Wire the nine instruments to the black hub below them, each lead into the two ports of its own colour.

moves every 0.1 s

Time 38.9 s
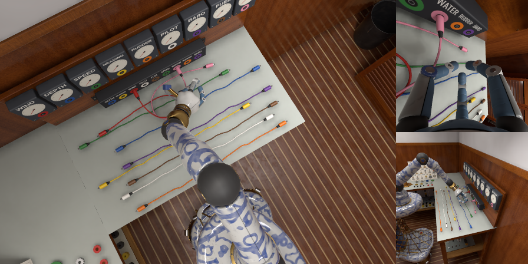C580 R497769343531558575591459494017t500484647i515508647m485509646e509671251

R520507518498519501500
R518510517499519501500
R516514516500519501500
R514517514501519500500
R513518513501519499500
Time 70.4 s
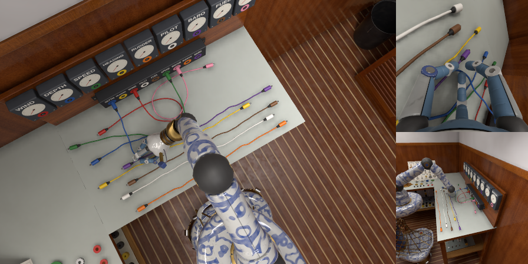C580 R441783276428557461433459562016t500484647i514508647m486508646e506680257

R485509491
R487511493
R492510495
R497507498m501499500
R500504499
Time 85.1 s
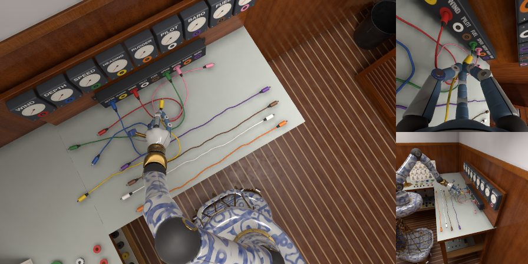C580 R460766314496548588586456527000t500494648i504503648m493505648e486667222

R460511499501480500500
R461513499501480500500
R465514501501480501500
R470513504501481501500
R478511508501482501500
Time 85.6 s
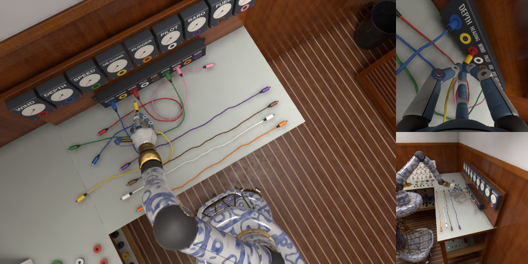C580 R440773314467546582572455554000t500494648i504503648m493505648e485673229

R484507511501483501500
R491504512500487501500
R496502509500491501500
R499500505
R500500502500498500500t500513493i486491491m515490491
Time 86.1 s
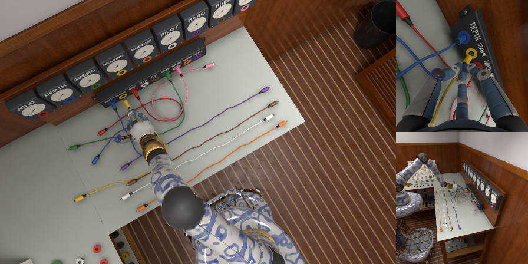C580 R435775318451545575560455566000t500494648i504503648m493505648e489676238

R500500501t500510495i491493494m511493494
Ri491494494m510493494
Rt500510495
hold
Ri491494495
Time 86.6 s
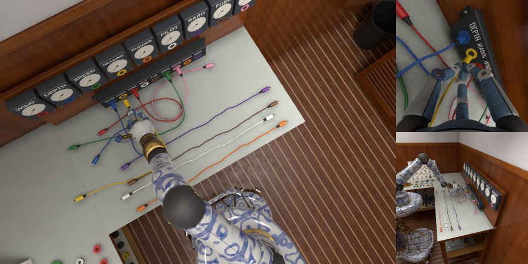C580 R434775318451545574560455567000t500493648i504503648m493505648e489676238

hold
R500500501
R500500502
R499501503501499501500
R499501503
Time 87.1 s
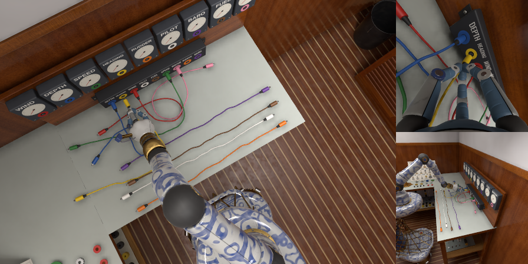C580 R434775319450544574560455567000t500493648i504503648m493505648e489676239

R499500503
R499499503
R499499503
R498500503
R498500503
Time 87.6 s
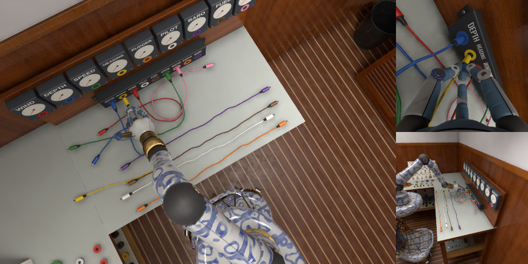C580 R434776320450544574560455567000t500493648i504503648m493505648e489677240

R498500503
Rm511493494
Rt500511495i489493493m512492493
Rt500512494i488492492m514491492
Rt500513493i486491491m515491491
R499500501502500501500t500520489i479487484m523486484
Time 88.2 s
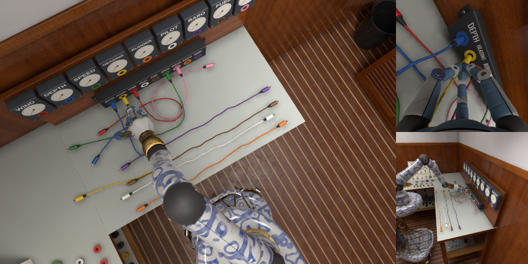C580 R433776321450544574560455567000t500493649i504503648m493505649e489677240

R499501501507502504500t500532477i465479465m536478465
R499502502512503507500t500542462i456474441m545473441e483520497
R498502502515504508500t500542461i456473440m545473440
R498502502516504508500
R498503504517504509500
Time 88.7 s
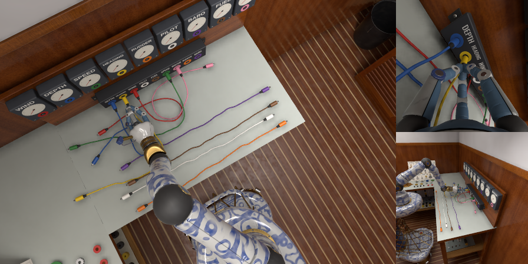C580 R433776321450521584568450553000t500495647i503504647m494504648e482687239

R498503505515504508500
R497502506509502505500
R496500508t500540463
R495500510
R495500509
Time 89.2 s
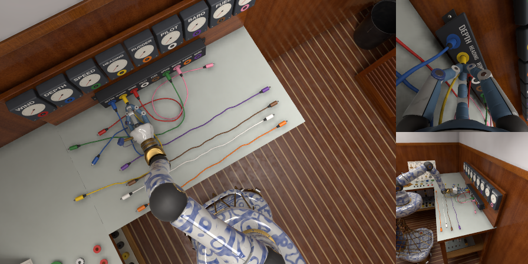C580 R433777322451509587572449546000t500495647i503504647m494505648e478696241

Ri457473441
R496498509
hold
Rm545473441
R496498508
R498498505
R499499503
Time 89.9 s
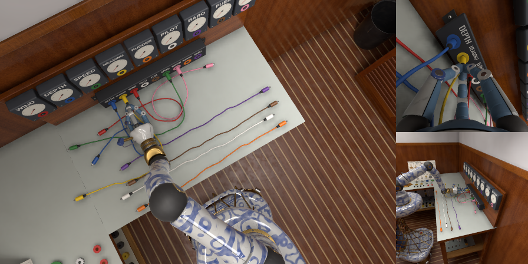C580 R432777322451509587572449546000t500495647i503504647m494504648e478695240

R501499500
R502499499t500539465i458474444m544473444
R502499499t500527478i468480466m534479465
Rt500504494i493494491m510493490
Rt500490499i509504499m493503498
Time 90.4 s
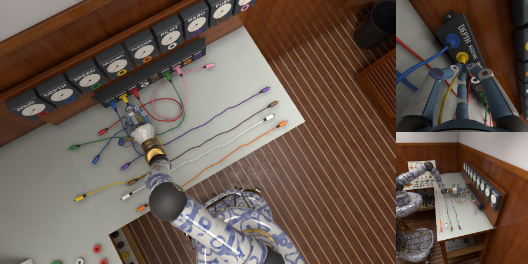C580 R433777322451509587573449546000t500493646i505503646m493503647e478695241

Rt500490500i511506500m492505499
Rt500490501i509505501m492506500
Rt500496501m493505501
R502500498i501500501m493505501
R501499498t500501500m498501500
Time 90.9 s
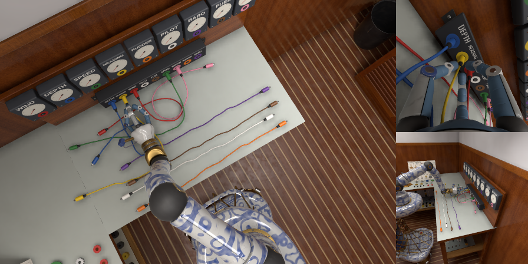C580 R433776322451509587573449546018t500483647i514508647m484510647e478695240

R501497496t500501500m502499500
R504493493
R507489488499499499500
R508487485498498499500
R509488484497495498500
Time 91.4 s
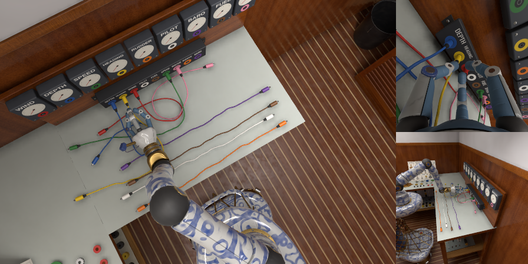C580 R436772316450511586571449548016t500484647i514508647m486508646e480689238

R509491484495491496500
R508495486492488494500
R507498487491486493500
R507501487491484492500
R507502486491484492500
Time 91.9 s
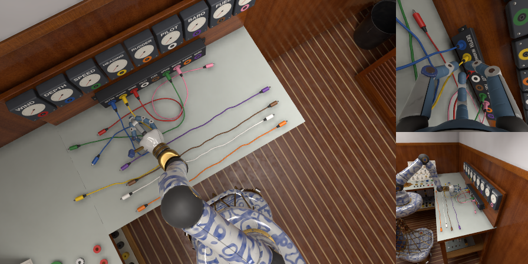C580 R439771308433528569551450570015t500484647i514508647m486508646e488677238

R507501486491484492500
R507501486492483491500e519483503
R507501486493482491500
R507502486494482491500
R507502485495482492500
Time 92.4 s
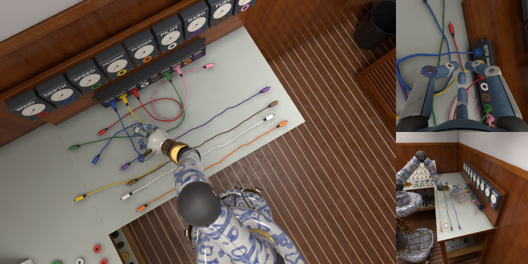C580 R442772300422546543520454586015t500484647i513508647m486508646e498669240

R507502484496482492500
R507502483496481492500
R507503482497481493500
R507503481498480495500
R507503479498480496500
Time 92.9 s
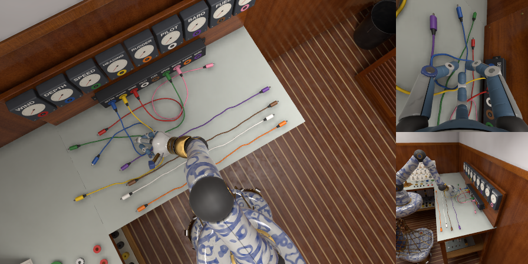C580 R445774289419557514486457589015t500484647i514508647m486508646e505666243

R507503478499480496500e502502503
R508504476499480497500e499503503
R507505474499479499500
R507506473499479500500
R505508471499479500500
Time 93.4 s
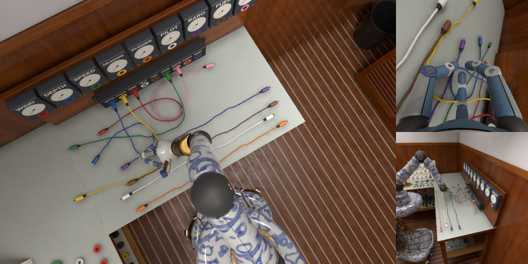C580 R449777275421559484454459579015t500484647i514508647m486508646e505668245

R502510470499480501500
R499511472499482501500
R497511476499485501500
R497508483499489501500
R498505489499493501500
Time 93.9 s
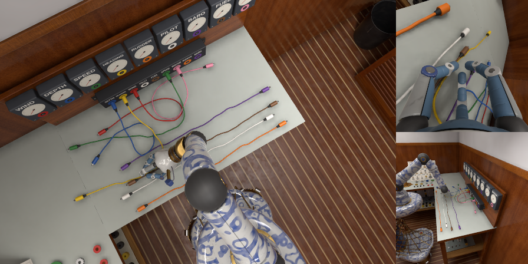C580 R449781263427557463436459565015t500484647i513508647m486508646e502673248

R499503495
R500501498500499500500
hold
hold
R494503496
R487506492500501500500
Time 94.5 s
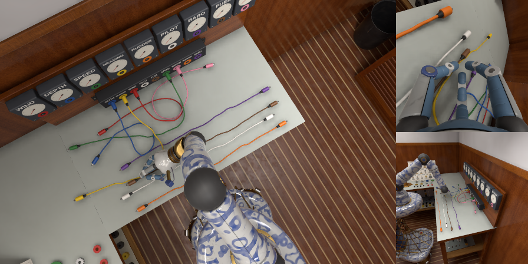C580 R448782261427557462435459564015t500484647i513508647m486508646e501674248

R484509491
R487511493
R492510495500501500500
R496508497
hold
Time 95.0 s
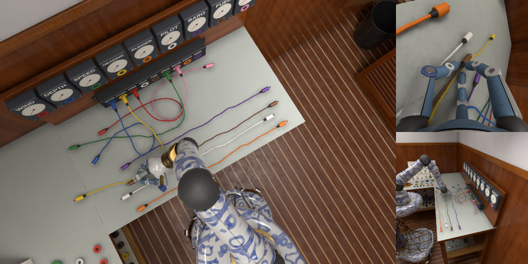C580 R442787258427557463435459565015t500485646i513508647m486508646e498677248

R500501501
R500501501t500502500i497498499m502498500
Rt500504500i495497499m504497500
Ri495497500
Rt500504500i496498500m504497500
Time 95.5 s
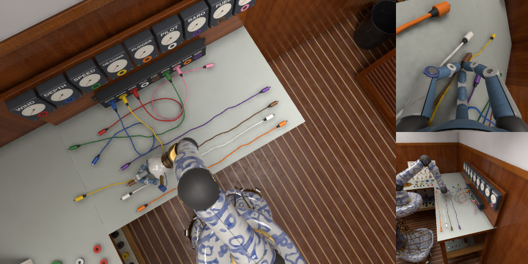C580 R442788258427557463435459565007t500489646i510505646m489506647e498677248

Rt500504500i496498500m504497500
Rt500504500i495498500m504497500
Rt500505500i496498500m505497500
Rt500506500i495497500m506496499
Rt500507499i494497499m507496499
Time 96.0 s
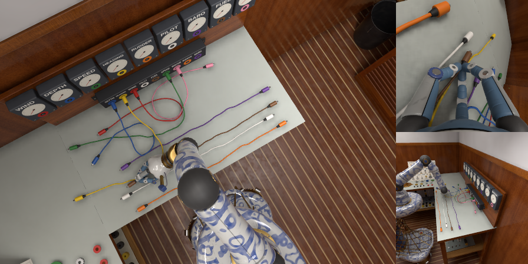C580 R442787258427557463436459565001t500491648i506504648m492505648e498677248

Rt500508498i494496499m503498498
Rt500512494i488493492m513492492
Rt500527483i470482474m532481474
Rt500527482i470482473m532480473
R500496500t500522487i475484480m527483480
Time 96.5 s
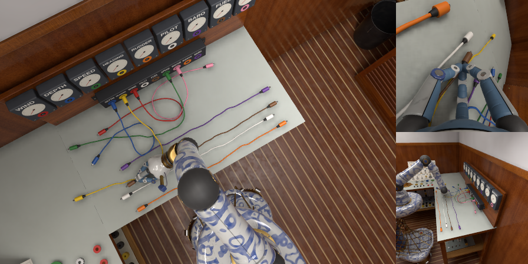C580 R442787258427557463436459565000t500494648i504503648m493505648e498677248

R500492500t500518490i480487485m522486485
R500487500t500513493i485490490m516489490
R500484500t500509496i490493494m511493494
R500488500t500510495
Ri490493493m512492493
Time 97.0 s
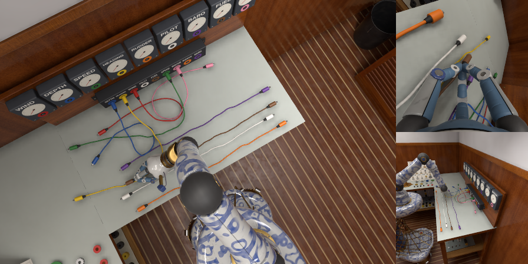C580 R442782258427557463436459565000t500493649i504503648m493505649e499673246

R500500500t500511494i488492492m514491492
Rt500512494m515491491
Rt500513493i486491491m516490490
Rt500514492i485491490m517490489
R500499501500501500500t500515492i484490489m518489488
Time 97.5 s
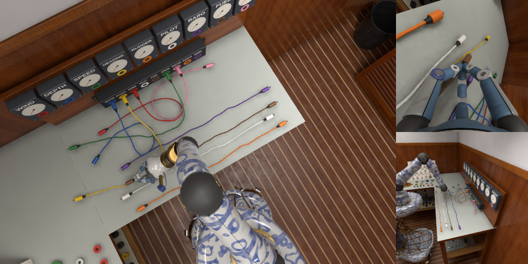C580 R442782258427557463435459565000t500493648i504503648m493505649e499673246

R501496504500502501500t500516491i483489488m519489487
R501491509499505502500
R501484516499509504500t500514493i485491490m516490490
R501479522498512506500t500512494i487492492m515491491
R502475528498515507500i488492492m514491492
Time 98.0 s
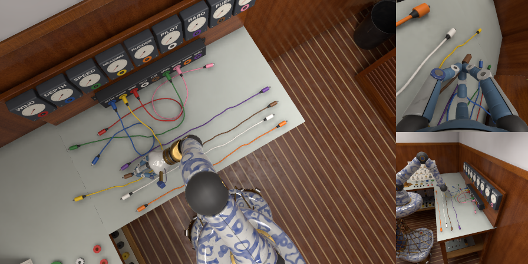C580 R442776264420553471446457572000t500493648i504503648m493505649e503670246

R501472531498517508500t500511494i489493493m513492492e513489497
R501470532498518508500
R502470532499519507500i488492492
R503472533500519507500
R505477534500518506500t500510495i490493494m512493493
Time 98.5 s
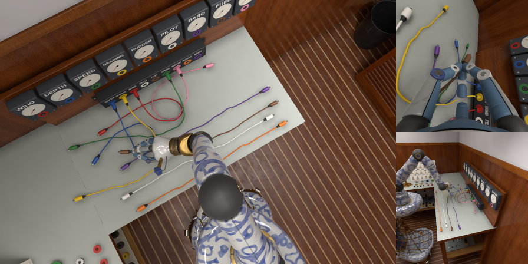C580 R443760282409541498477454586000t500493648i504503648m493504649e510664244

R509485535500518505500t500511494i488493492m513492492
R515491537501519505500t500510495i491494494m511493493
R519498538501520504500t500511495i489493494m512492493
R521504539501520502500t500512494i488492492m514492492
R522507539500520501500t500513493i487492491m515491490e498506506
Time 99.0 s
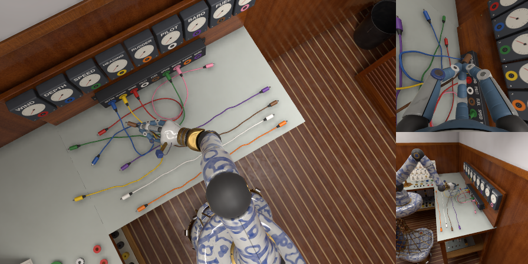C580 R451757302411535529510453588000t500493649i504503648m493505649e514663245

R523508539500520500500t500514493i485491490m517490490
R522512536500520499500t500515492i484490489m518489488
R521517534499520498500t500516491i483489488
R520524531499520498500
R517527528498519497500
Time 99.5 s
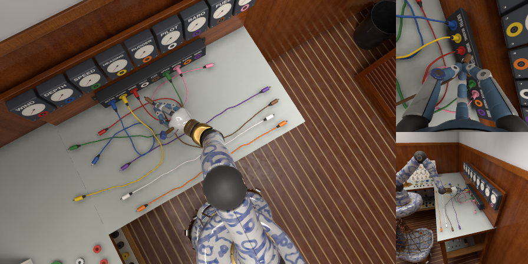C580 R463764321426536557539454580000t500493648i504503648m493505649e511668249

R513527525497519496500t500515492i484490489
R507522522497519496500i483490488
R500515519497518497500
R496509516497515497500
R495505511498510498500
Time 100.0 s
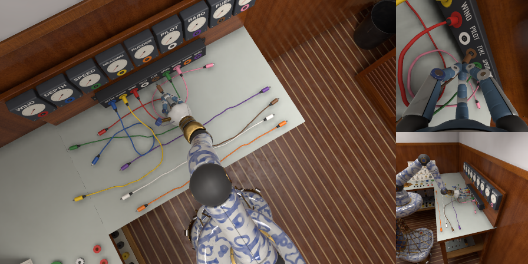C580 R467774333449543574559455567000t500493648i504503648m493505649e504674250

R495502506499506499500
Rt500513493i486491491m516490490
R499500500500501499500t500510495i490494494m511493493
Rt500509495i491494494
hold
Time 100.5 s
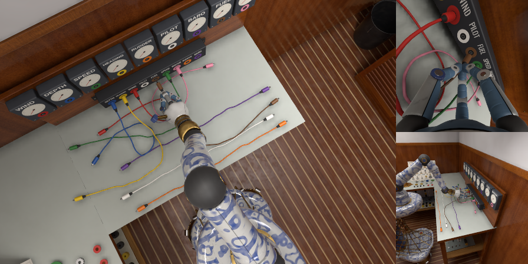C580 R466775335454545576562455564000t500493648i504503648m493505649e501675249

R499499500
Rm511493494
hold
hold
hold
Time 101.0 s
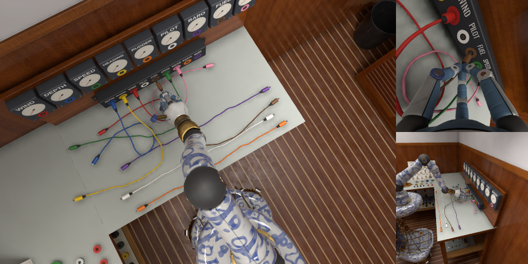C580 R465775335454545576562455564000t500493648i504503648m493504649e501675249

R500501501500501500500
R499501503
R499501504e496503499
R499501503499501500500
R499501503
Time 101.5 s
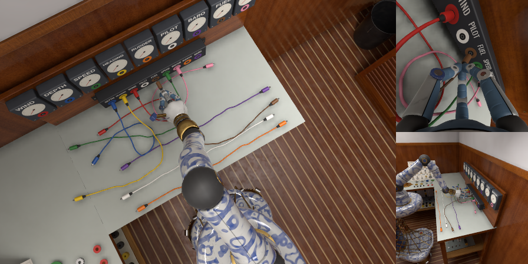C580 R465776336455545577563455564000t500493648i504503648m493504649e500676249

R499500503
R499500503
R498500503
R498500503
R498500503
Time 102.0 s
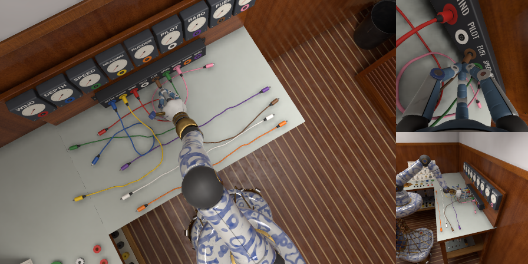C580 R464776338455546577563455563000t500492648i504503648m493504649e500676249

R499499503t500510495i490494494m512493493
Rt500512494i489493493m513492492
Rt500513494i487492492m515491491
R499500501t500514493i486491491m516491490
Rt500515492i485491489m517490489
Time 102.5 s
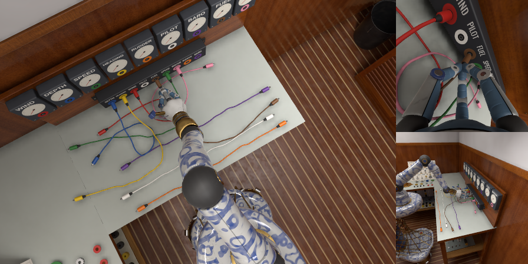C580 R464776338455546577563455563000t500493648i504503648m493504649e500676249

Rt500516492i483490489m519489488
Rt500513494i487492492m515491491
Rt500510495i490494494m512493493
R499500502502500501500
R499501502507500504500t500511494i489493493m513492492
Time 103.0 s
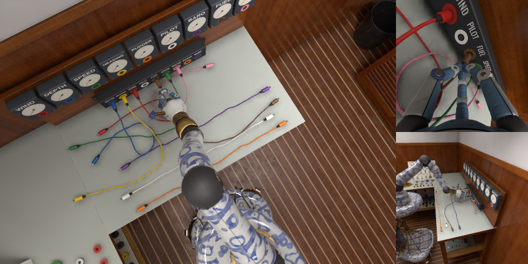C580 R464776338455544578564455563000t500493648i504503648m493505649e500677249

R498502502512501507500t500512494i488492492m514491491
R498502502515501508500t500513493i487491491m515491490
R498502503516501508500t500514493i486491490m516490490
R498503504517501509500t500514492i485490489m517489489
R497503504516501509500t500515492i484490489m518489488
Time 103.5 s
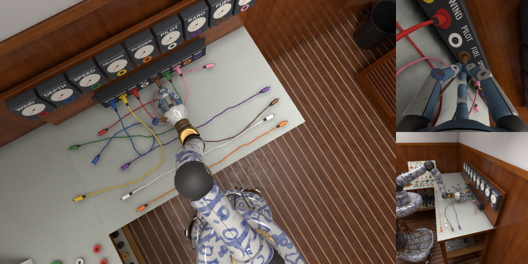C580 R464776338452516586571450549000t500493648i504503648m493505648e495688254

R496502506511501506500t500516491i482489488m519488487
R495501508t500517491i481488487m520488487
R494500510t500518490i480488486m521487485
R494500511i479487484m522486484
R496499509t500519489m523486484
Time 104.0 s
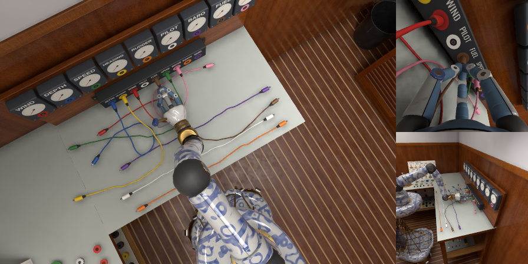C580 R463777340452509587573449545000t500493648i504503648m493504648e493695256

Rt500520488i478486482m524485482
Rt500516491i482489487m520488487
Rt500515492i484490489m517489489
R496499508i483489488m518489488
R497499505t500511495i488492493m513492493
R498499503t500510496i490494495m511493494e497500498
R500499500t500510495i489493493m512492493
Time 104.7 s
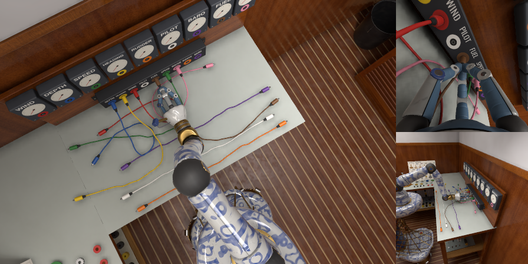C580 R463777340452509587573449545000t500493648i504503648m493505648e493695256

R501499499
R501499499t500506496i494495495m508495495
Rt500498498i503500498m500500497
Rt500492498i509504499m494503498
Rt500492498i509505499m493504498
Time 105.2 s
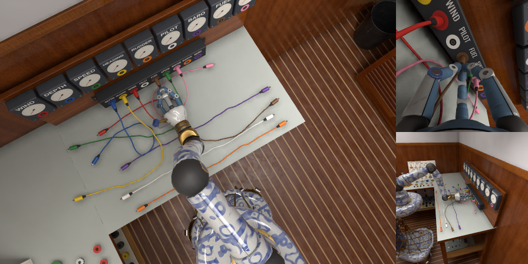C580 R463776339452509587573449545003t500489647i507504647m491506647e492694255

Rt500493499i507504500m494503499
Rt500497500m496502500
Rm499500500
R501500499t500501500
R502498497
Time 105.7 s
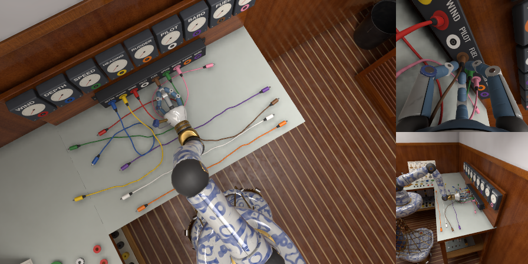C580 R464777339452509587573449545016t500484646i514508647m486508646e492695255

R503494494
R505489489499499500500
R506486483498498499500
R505486478497495498500
R502488475495491496500
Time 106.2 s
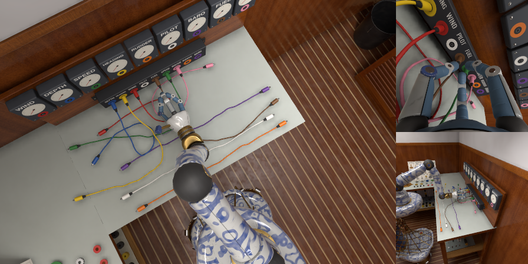C580 R466771330448513584570449551015t500484646i514508647m486508646e494687252

R498492472492488494500
R495495471491486493500
R493497471491484493500e509477488
R493497471491483492500
R492497470491483491500
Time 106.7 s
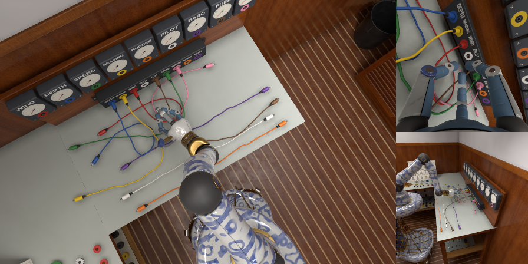C580 R462769315431532565547451574015t500484646i514508647m486508646e499674246

R492497469492483491500
R492498469493482492500
R491498469494482492500
R491497468495481491500
R491497466496481491500
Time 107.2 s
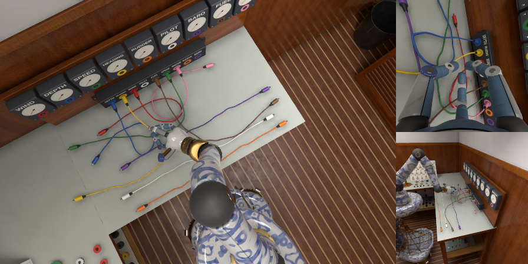C580 R457768298421549538515455588015t500484646i514508647m486508646e505664240

R491498466496481492500
R490498466497480493500e502491490
R489499465498480494500
R489502465498480495500
R490506466499479497500
